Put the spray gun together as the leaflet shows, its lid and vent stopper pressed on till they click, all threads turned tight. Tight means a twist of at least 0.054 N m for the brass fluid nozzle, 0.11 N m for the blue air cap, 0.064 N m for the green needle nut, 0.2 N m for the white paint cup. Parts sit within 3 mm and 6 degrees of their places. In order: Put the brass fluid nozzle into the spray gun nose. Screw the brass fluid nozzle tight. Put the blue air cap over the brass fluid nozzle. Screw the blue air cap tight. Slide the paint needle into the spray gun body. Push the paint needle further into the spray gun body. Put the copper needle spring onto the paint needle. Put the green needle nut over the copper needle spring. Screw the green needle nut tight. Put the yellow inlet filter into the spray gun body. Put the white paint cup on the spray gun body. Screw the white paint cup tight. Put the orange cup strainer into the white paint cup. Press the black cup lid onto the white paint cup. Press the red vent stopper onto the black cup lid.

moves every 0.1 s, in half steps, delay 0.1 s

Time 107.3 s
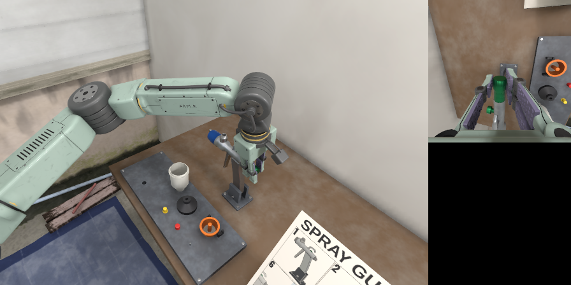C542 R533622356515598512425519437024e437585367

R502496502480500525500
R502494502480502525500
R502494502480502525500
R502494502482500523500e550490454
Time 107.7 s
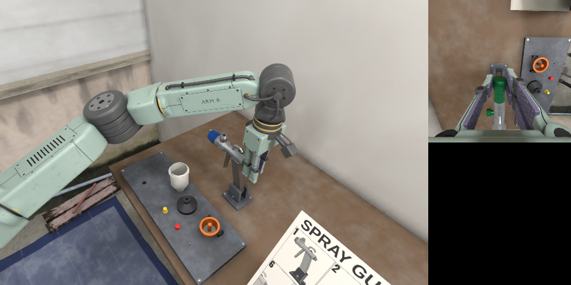C542 R533622357497600497423495436024e447587361

R502494502487500516500
hold
hold
hold
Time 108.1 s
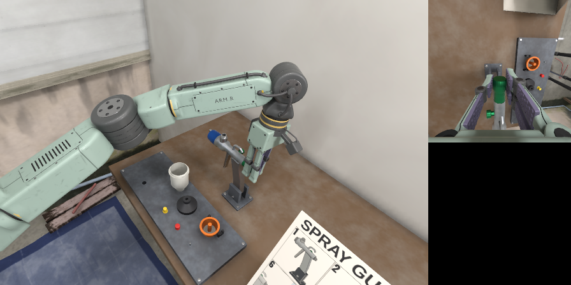C542 R533622357488599490424485437024e453586355

R502492502498500502510
R502492502500500502509
hold
R500502498
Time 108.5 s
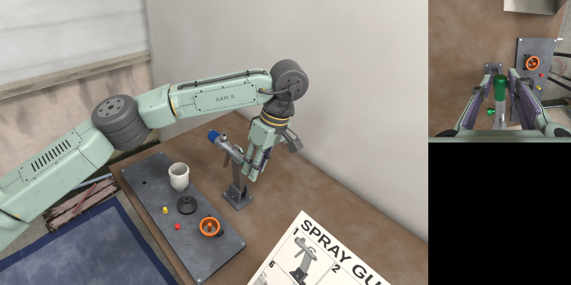C542 R533621357488599490424484437033e454586355

hold
hold
hold
R502474502
R497450504498500498500
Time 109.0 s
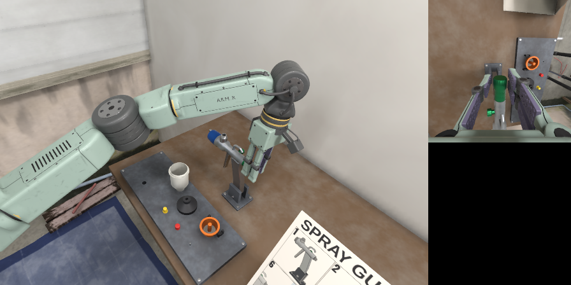C542 R533621357487599490424484437033e455586354

R466440498497500493500
R424452494495500491491e412474567
R396466493492498489500e369468584
R386482489490498486500e359478578
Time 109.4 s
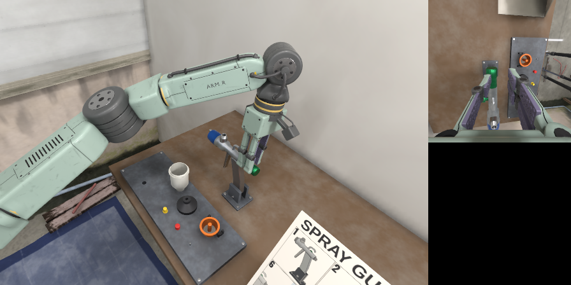C542 R526611356491599488423486437032e447581359

R383494487488498486500e355502571
R383500485486500484500e358518560
R385510485486498484500
R389522486486498484500e356532535
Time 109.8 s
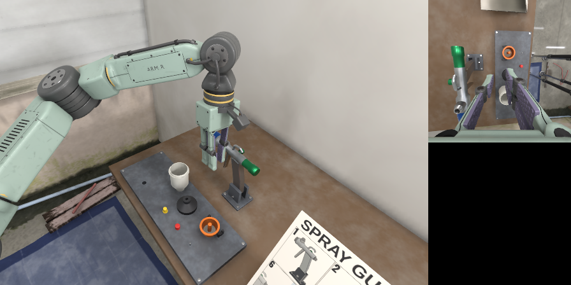C542 R503609354503598482423491437024e417580373

R398546489486498484500e354534523
R411566489486500484500e366556516
R429588490486500484500e387580512
R446598493488500484500e408590505
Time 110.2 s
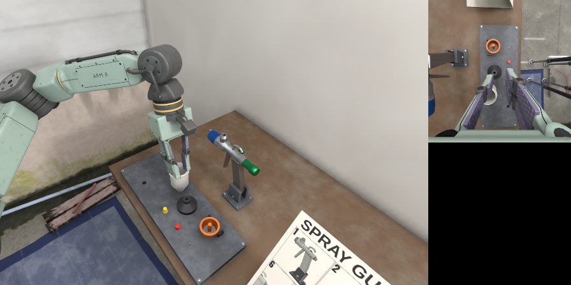C542 R482617351515596475422496437024e388588378

R459602493490498488500e421592499
R467592493491498490500e436578494
R477576494495500493500
R487556496497500495500
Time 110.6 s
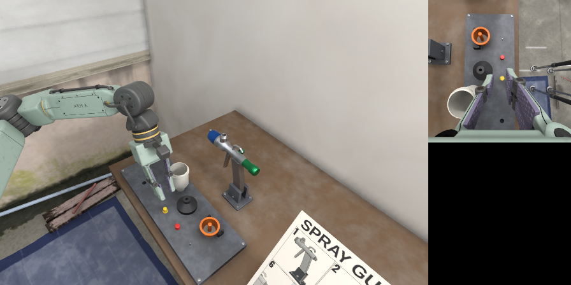C542 R473637349525592468423499436024e371606378

R494530497498500498500
R498510498
R500500500
hold
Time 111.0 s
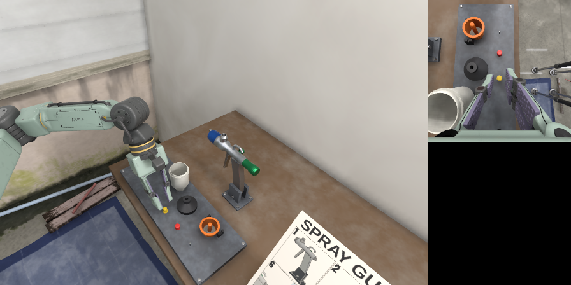C542 R471645349527590467423500436024e367612377

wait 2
R503514496
R507528495
R507534493
R505530495
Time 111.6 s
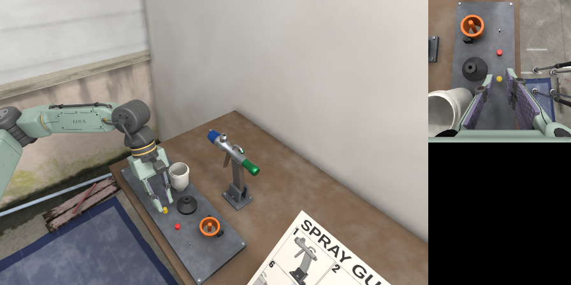C542 R472648348527591467423500436024e368613377

R503522496
R500514498
R500508500
R500502500
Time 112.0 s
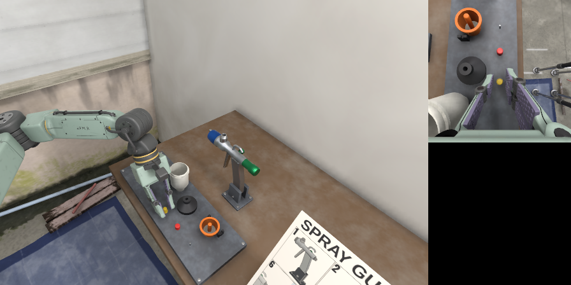C542 R473652347527590467423500437024e368616377

hold
R500500500502500500482
hold
hold
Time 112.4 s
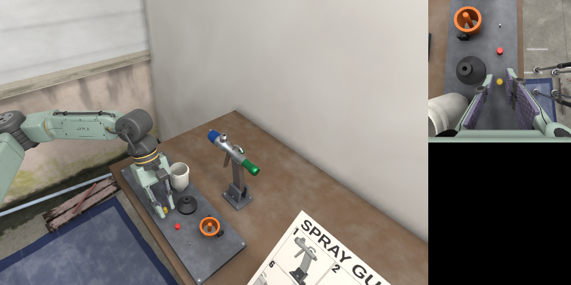C542 R473653347527591468423500436023e368616377

hold
hold
hold
hold
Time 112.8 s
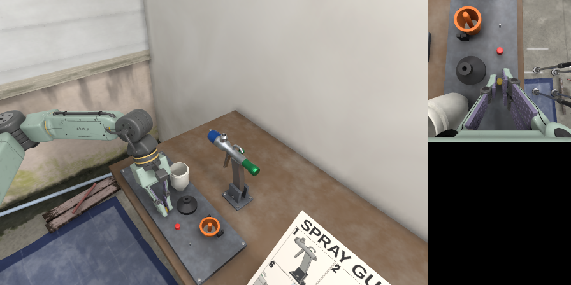C542 R473653347527591468423501436010e368616377

hold
R500494500
R500486500
R500472500
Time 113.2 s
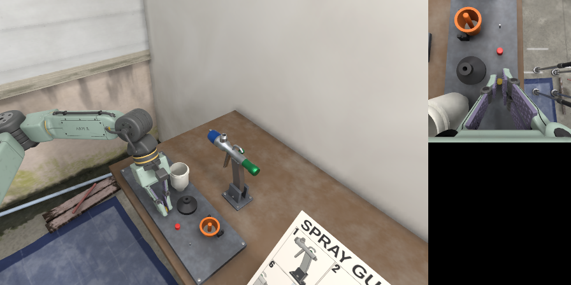C542 R473652347527591468423501436009e368616377

R500456500
R500458500e506472503
R502478500
hold
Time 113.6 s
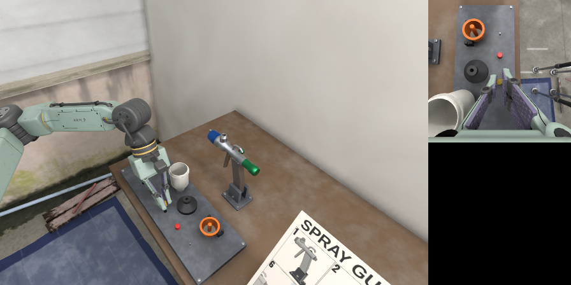C542 R473645347527591468423501436009e369611378

R500500500
hold
R504486503
R511464510
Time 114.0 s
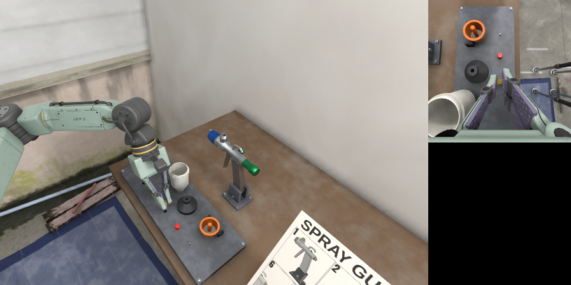C542 R473644347527591468423501436009e369611378

R527438523
R546422540
R561418550e567446509
R568420558e574446506
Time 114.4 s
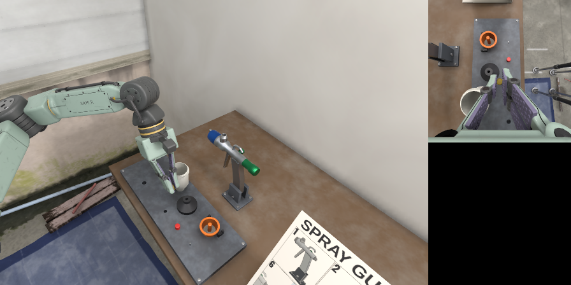C542 R479631354527591468423500437009e376605379

R569422560e575450502
R571422560e582452497
R571424560e584450492
R571424560e587452486
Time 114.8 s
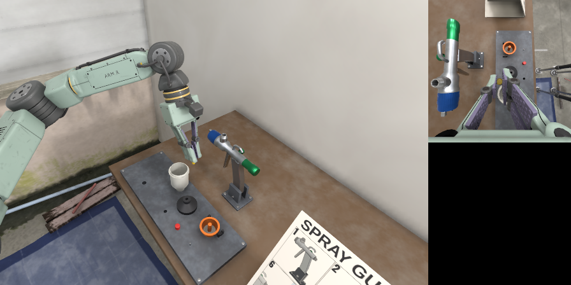C542 R494614366526591467423500437009e392594380

R571426560e591450478
R566434557e591456474
R555456548e577464474
R541488535
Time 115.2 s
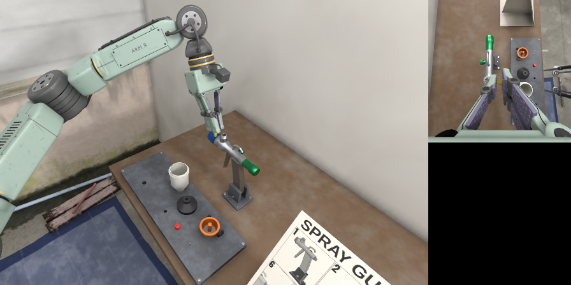C542 R507599378526591467422500437009e411584376

R525508522
hold
hold
hold
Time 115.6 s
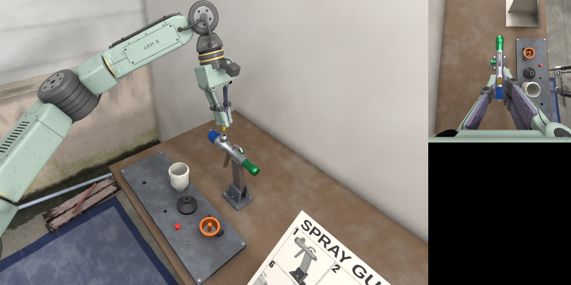C542 R512600382527591468423500437009e418582374

hold
R502508500500500502500
R504512499
R504516499
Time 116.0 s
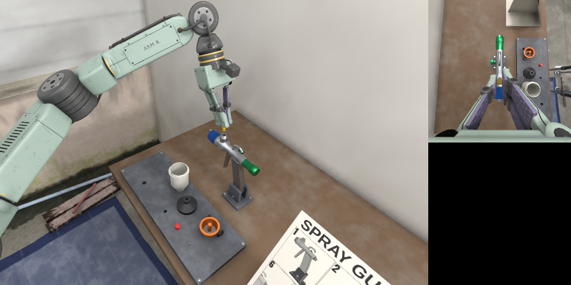C542 R512601382526591468423500436009e418583374

R500516498
R498516500
R500514500
R502516500
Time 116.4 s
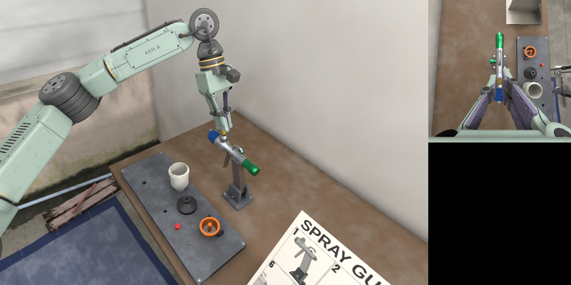C542 R512604382526591468423500436009e418584375

R500516500
R500520500
R500522500
R500524500
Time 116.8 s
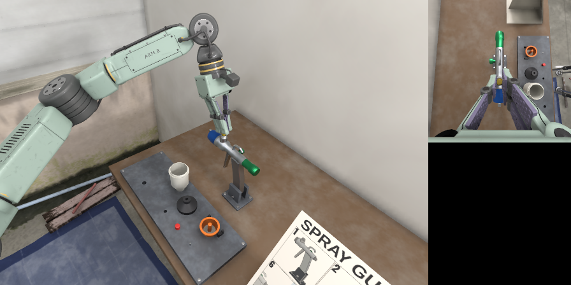C542 R512606382527591468423500437009e417586375

R500524502
hold
R502520502
hold
hold
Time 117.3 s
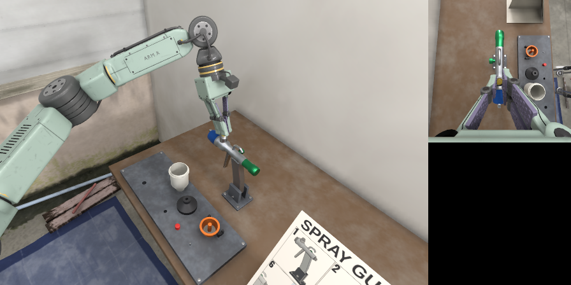C542 R512607381527591468423501437009e417587376

R498510502
R495502503500500502514
R495500503
hold
hold
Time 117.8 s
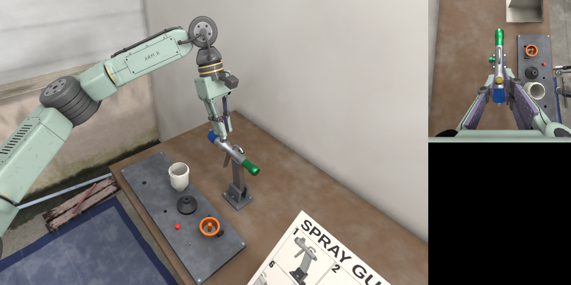C542 R512607382527591467423500437021e416587376

R500496500
R493476505
R481454507498500498540e490474496
R445452499491500492540e446490509
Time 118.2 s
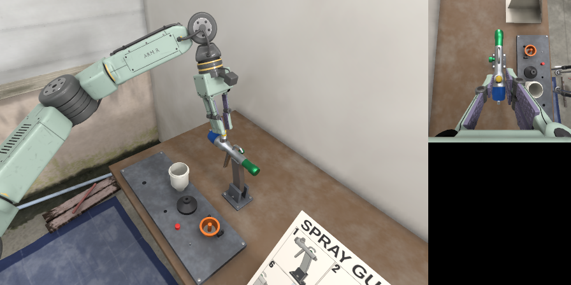C542 R511604382526591467423500437023e417586375

R410470491482500485540e398524526
R397510487473500479540e371566532
R401542484469500477539e372598528
R413572484467500476500e382624515
